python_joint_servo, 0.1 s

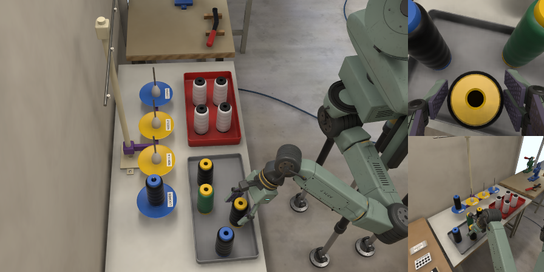R joints -101 81 66 136 100 90 -42, 604 212 89, 51 9 -86, 17 -99 0, 68. Torso joints 537. Camera 831 742 1249, -12 -57 -81, -98 18 2
arm.servo_j([-1.755, 1.419, 1.159, 2.381, 1.754, 1.567, -0.727])
arm.gripper.move(0.068)
torso.move(0.537)

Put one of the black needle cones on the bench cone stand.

arm.gripper.move(0.028)
